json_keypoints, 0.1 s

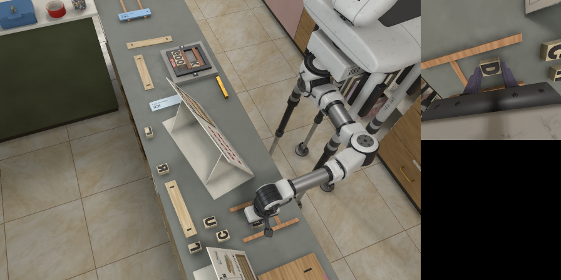R 678 357 30, 1 0 -100, 99 -12 1, 41. Base. Camera 1050 626 1212, -27 -46 -84, -90 44 4
{"arm": {"points": [676.8, 356.7, 149.6, 647.5, 360.4, 29.3, 708.5, 352.9, 29.9]}, "base": [0.0, 0.0, 0.000]}

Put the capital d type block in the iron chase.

{"arm": {"points": [676.1, 356.0, 164.6, 649.9, 359.5, 44.3, 704.7, 352.3, 44.9]}, "base": [0.0, -0.2, 0.000]}
